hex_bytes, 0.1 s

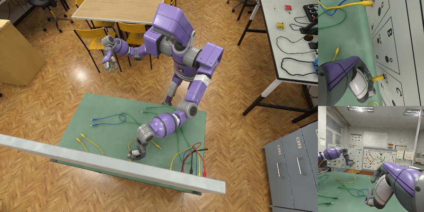R -344 786 736, 38 75 -54, -36 -42 -83, 10, tips 18 30 106, 18 65 108, 6 44 74, -10 40 66. L -197 855 151, -83 45 -34, -49 -87 7, 0, tips 17 -36 106, 19 -54 108, 7 -44 74, -10 -41 66. Base. Camera 1018, -4 87 49, 100 4 0

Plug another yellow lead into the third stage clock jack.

800800800800800800E6D800800800800800800800800800800800800800800800800800800FFF8077C17DA8088337DA800800800800800800800800800
